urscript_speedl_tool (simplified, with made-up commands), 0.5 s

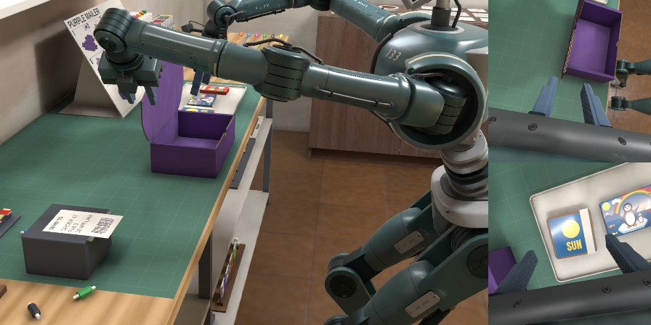R -107 516 1675, -26 96 6, 22 0 98, 101. L -199 408 1229, 10 79 60, 99 -2 -15, 35. Base. Camera 615, 1 41 91, 100 -3 0

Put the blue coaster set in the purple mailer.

right: speedl(in_tool([-0.020, 0.008, 0.129, 0.00, 0.00, 0.02]), a=5)
right: rq_move(22)
left: speedl(in_tool([0.000, 0.000, 0.000, 0.00, 0.00, 0.00]), a=5)
left: rq_move(174)
set_base([0.000, 0.000, 0.000])
